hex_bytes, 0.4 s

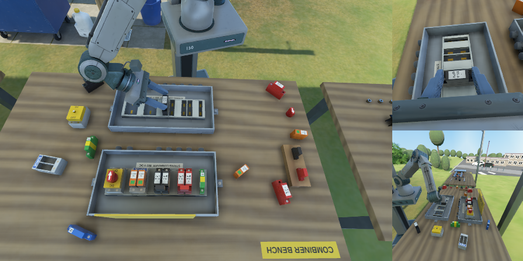R -86 534 388, 77 64 0, 0 0 -100, 51. Base. Camera 606, 4 89 45, 100 -5 0

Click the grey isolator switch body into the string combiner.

80384D6996017F99A7899800800800
